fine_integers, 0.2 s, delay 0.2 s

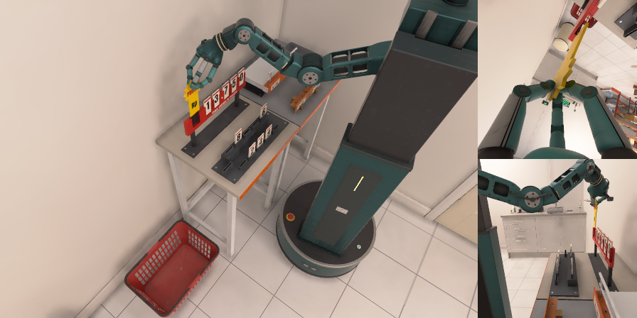R -232 642 334, -74 18 -65, -22 -97 -2, 2, tips 0 -13 153, 6 4 151, -6 4 152. Base. Camera -944 158 1086, 54 23 -81, 43 -90 3
-23165,64242,33418,-27351,2936,12632,152,0,-1252,15323,632,365,15113,-636,367,15193,0,0,0

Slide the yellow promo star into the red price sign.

-23127,64509,33045,-27258,2902,12692,626,0,948,14123,-768,-835,14113,1062,-1032,13893,-4,0,-3
